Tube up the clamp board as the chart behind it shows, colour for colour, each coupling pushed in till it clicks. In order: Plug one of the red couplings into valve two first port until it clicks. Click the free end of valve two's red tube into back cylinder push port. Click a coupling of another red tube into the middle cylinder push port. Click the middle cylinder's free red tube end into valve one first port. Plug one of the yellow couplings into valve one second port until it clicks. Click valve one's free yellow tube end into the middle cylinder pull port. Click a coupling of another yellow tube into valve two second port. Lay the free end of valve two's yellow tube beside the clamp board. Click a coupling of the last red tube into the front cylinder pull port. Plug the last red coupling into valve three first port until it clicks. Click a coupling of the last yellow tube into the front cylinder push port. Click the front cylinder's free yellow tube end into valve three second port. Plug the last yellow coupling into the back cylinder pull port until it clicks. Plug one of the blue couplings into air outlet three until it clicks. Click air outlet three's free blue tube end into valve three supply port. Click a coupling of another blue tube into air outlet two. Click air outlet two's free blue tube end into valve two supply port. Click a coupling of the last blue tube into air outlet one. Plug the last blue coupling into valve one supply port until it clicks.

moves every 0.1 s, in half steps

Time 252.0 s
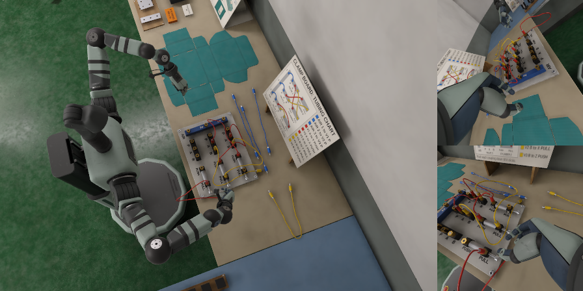C570 R486867334443566550582545534013t513522605i513558605m506537562r492534556e434800267 L438853453500600500428500569013t512478604i513443606m506463562r492466555e355793486

R499506498503458453500
R498506501503460453500
R498506501502460451500
R497508499500462450500
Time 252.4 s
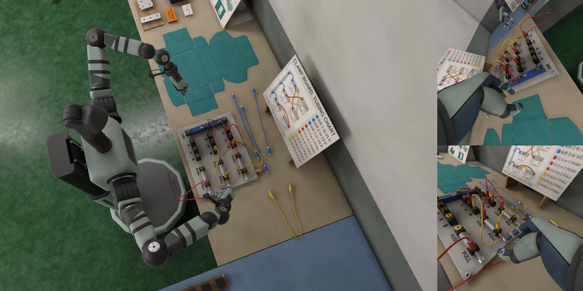C570 R487870333460585533577511563013t513522605i513558605m506537562r492534556e432801265 L438853453500600500428500569013t512478604i513443606m506463562r492466555e355793486

R497508499499464451500
R497508499496464450500
R497510499494464447500
R494512499491464446500
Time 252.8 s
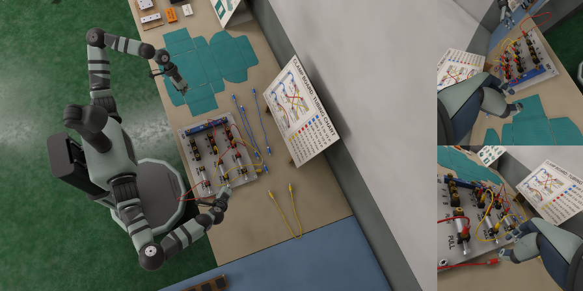C570 R488872333484596524559490580013t513522605i513558605m506537562r492534556e429803262 L438853453500600500428500569013t512478604i513443606m506463562r492466555e355793486

R494512499489466447500
R494514499489468447500e488494496
R494516499487468447500e494466513
R494518499485470448500e501460521
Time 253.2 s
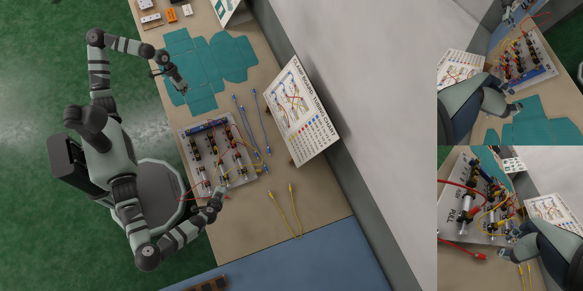C570 R489876332523596514527480594013t513522605i513558605m506537562r492534556e426800261 L438853453500600500428500569013t512478604i513443606m506463562r492466555e355793486

R496520501482470447500e508464523
R496526498479472447500e518466531
R498532497479474447500e528474536
R501538497479476449500e539492534
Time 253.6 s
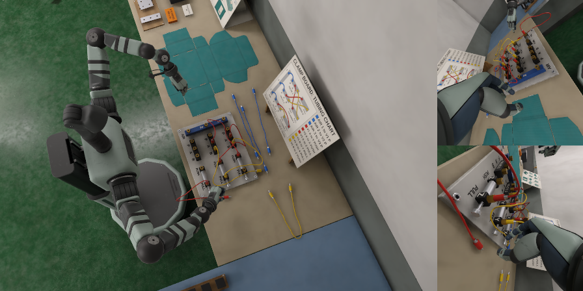C570 R489882331556582508500490599013t513522605i513558605m506537562r492534556e429793268 L438854453500600500428500569013t512478604i513443606m506463562r492466555e355793486

R501542497478478452500e537518516
R501542497485486467500
R499536496493494486500
R501520497
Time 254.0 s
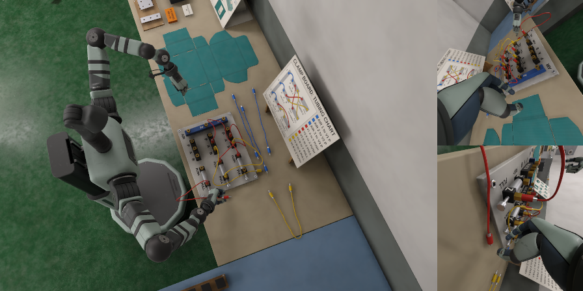C570 R490890330571571506491501600013t513522605i513558605m506537562r492534556e435798269 L438853453500600500428500569013t512478604i513443606m506463562r492466555e355793486

R497506499
hold
hold
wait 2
R498498501
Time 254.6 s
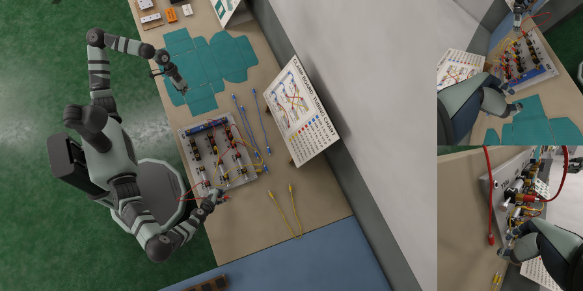C570 R490890331570571506490501600013t513522605i513558605m506537562r492534556e436799269 L438853453500600500428500569013t512478604i513443606m506463562r492466555e355793486

R499498503
hold
hold
hold
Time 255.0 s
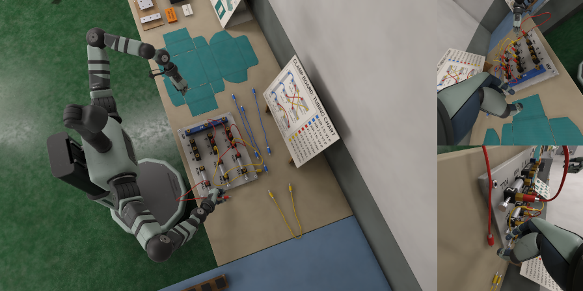C570 R490890331570571506490501600013t513522605i513558605m506537562r492534556e436799269 L438854453500600500428500569013t512478604i513443606m506463562r492466555e355793486

R501520502502500499500
R505540504502500496500
R504544499
R502534499
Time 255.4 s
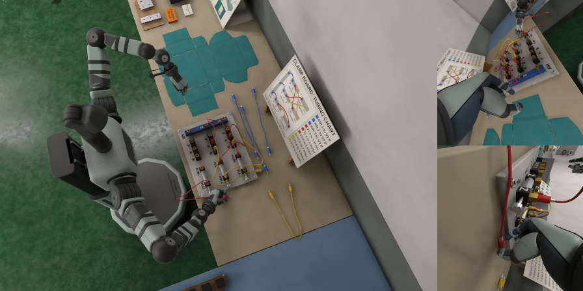C570 R491897331571570507490500600013t513522605i513558605m506537562r492534556e439806268 L438854453500600500428500569013t512478604i513443606m506463562r492466555e355793486

R497516499
R497502499
hold
hold
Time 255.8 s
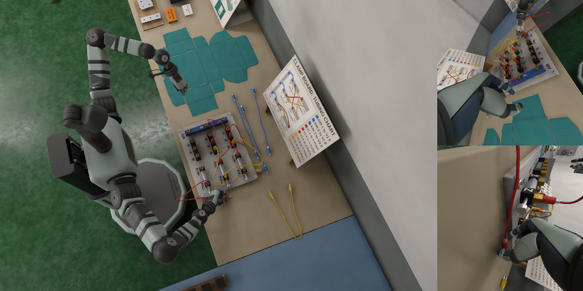C570 R491899331572569507490500600013t512522605i513557605m506537562r492534556e440809268 L438853453500600500428500569013t512478604i513443606m506463562r492466555e355793486

R498504501t501501500i500498500
R498506501t501505500i500495500
Rt501505500i500495500
Rt502506500i501494500
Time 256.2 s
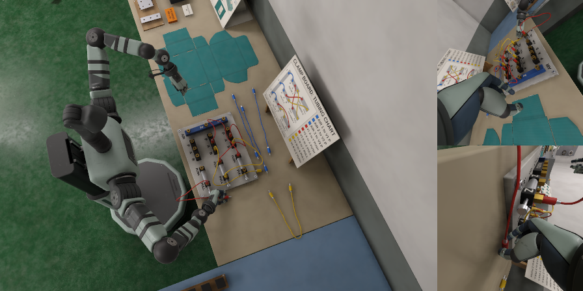C570 R491900332572569507490500600009t511524605i512555606m506537562r492534556e440809268 L438853453500600500428500569013t512478604i513443606m506463562r492466555e355793486

Rt502506500i501493500
Rt501506500i501493500
Rt501506500i501492500
R499506496t501503500i501492499
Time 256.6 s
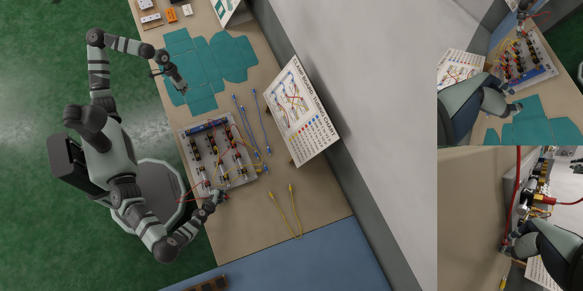C570 R491899332572569508490499600003t512528605i513552607m506537562r492534556e440809268 L438854453500600500428500569013t512478604i513443606m506463562r492466555e355793486

Rt502506498i502491497
Rt502511496i502486495m500500498r500500498
Rt502515494i503483493m500500497
Rt502513495r500500497
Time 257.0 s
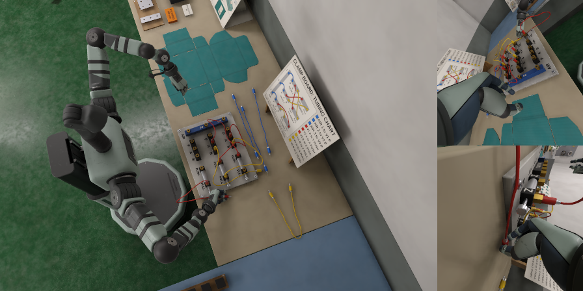C570 R491899332572569508490499600001t512530604i513551607m506537560r492534554e440809268 L438854453500600500428500569013t512478604i513443606m506463562r492466555e355793486

Rt502514495i503482493m500500497
Rt502513496m500500497r500500498
R498506494i503482494r500500498
R502498484
R508488468m500500497r500500498
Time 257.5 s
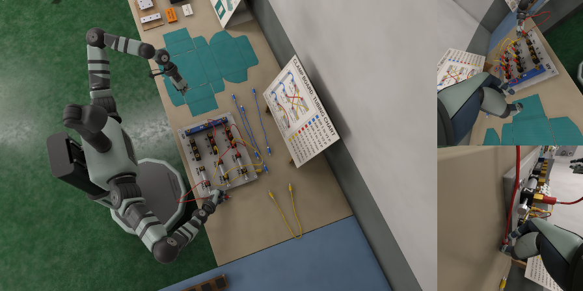C570 R491899332572569508490499600001t512530604i513551606m506537557r492534551e440809268 L438854453500600500428500569013t512478604i513443606m506463562r492466555e355793486

R505460475499500503500
R494424499500500507500t501511497i502487496r500500498
R481402526502502518500t501507498i502491497m500501498r500501498e469404530
R471396547504506528500m500501499r500501499e465400542
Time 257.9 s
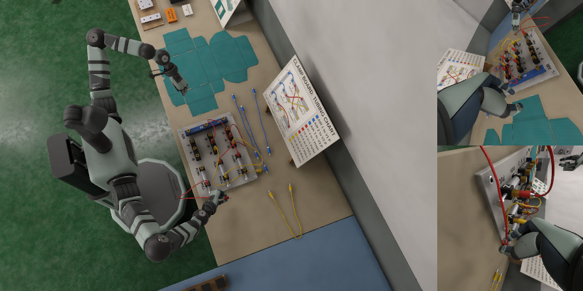C570 R491885330567574508491498600003t512528605i513550606m506537554r492534549e434794270 L438853453500600500428500569013t512478604i513443606m506463562r492466555e355793486

R468402557506506539500t501509497m499500500r500501500
R468412557507508548500
R468428557507510555500t501511497i501490497m500500501r500501500
R469444558509510561500t501510497i501491497
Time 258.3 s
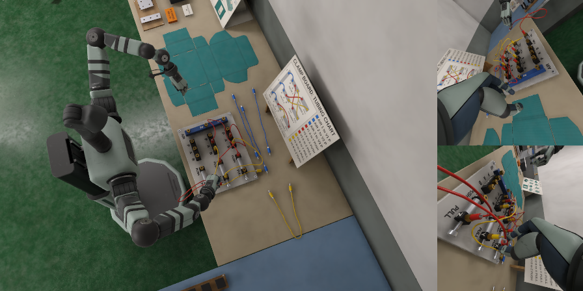C570 R484867343539592509499491600003t512528605i514550606m505537554r492535549e427777281 L438854453500600500428500569013t512478604i513443606m506463562r492466555e355793486

R469460563511510564500t501511497i501489497
R469476566511510564500t502512496i502488496m500500499r500501499
R465488568511510564500t502513496i502486495
R464494569511512564500t502514496i502485495m500500498
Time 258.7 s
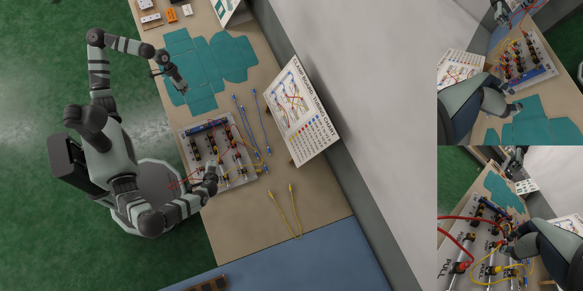C570 R475861358493599515513486598003t512528605i514549606m506538554r492536548e434777288 L438854453500600500428500569013t512478604i513443606m506463562r492466555e355793486

R460498574511512564500t503516495i502484494r500500499
R455502584510510563500t503515495
R449508590511510557500
R447514594508510549500
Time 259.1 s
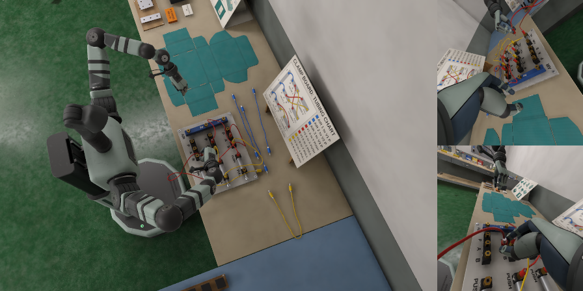C570 R465861377451584524527488596002t512528605i514549606m506538553r492536547e447786294 L438854453500600500428500569013t512478604i513443606m506463562r492466555e355793486

R452530584507508536500
R464548559506504524500
R480554532504502514500
R490548511t503511497i500489496
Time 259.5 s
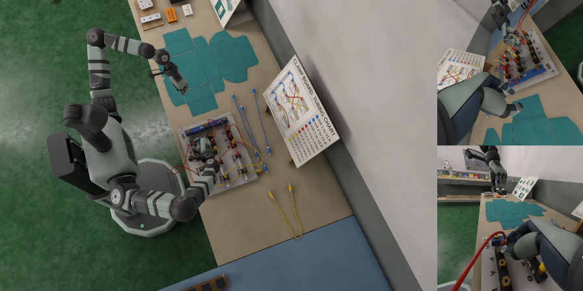C570 R457870391436571529532491594002t512529605i515549606m506538553r492536547e457797303 L438854454500600500428500569013t512478604i513443606m506463562r492466555e355793486

R496530501500502500500t503508498i500492497m500500501
R498512497r500500501
Rt502509498m500500502
Ri501492498r500499502
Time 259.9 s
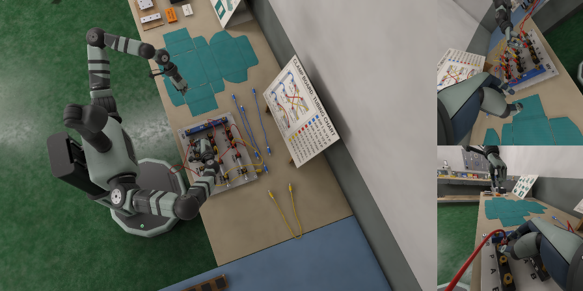C570 R456875391436571530533491594003t513528605i513550606m506538554r492536548e458799305 L438853453500600500428500569013t512478604i513443606m506463562r492466555e355793486

hold
hold
hold
hold
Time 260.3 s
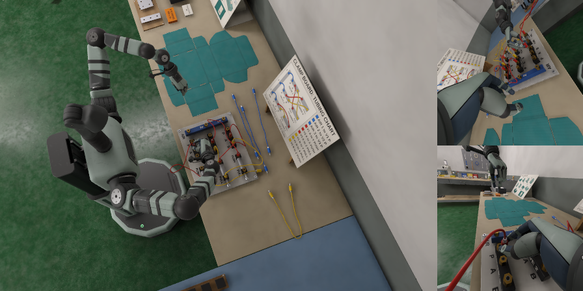C570 R456875391436571530533491594003t513528605i513550606m506538555r492535549e458799305 L438854453500600500428500569013t512478604i513443606m506463562r492466555e355793486

hold
hold
hold
R498508497
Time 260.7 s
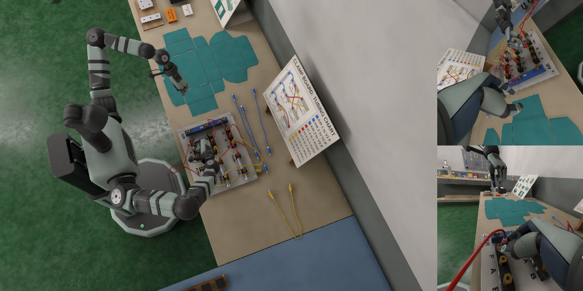C570 R456875391436571530533491594003t513528605i513550606m506538555r492535549e458799305 L438854453500600500428500569013t512478604i513443606m506463562r492466555e355793486

R498518497
R499520498
R499518498
R499510498
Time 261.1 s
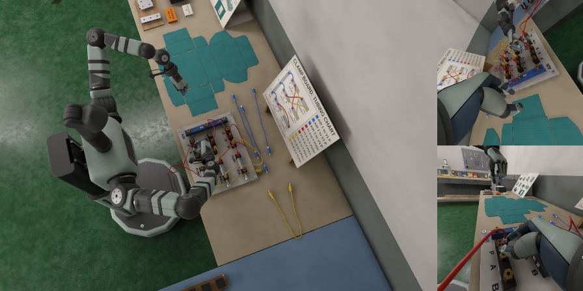C570 R456879391436571529533491594003t513528605i513550607m506538555r492535549e459801306 L438854453500600500428500569013t512478604i513443606m506463562r492466555e355793486

hold
R497500499
hold
hold
R498504501493500500500t500509497
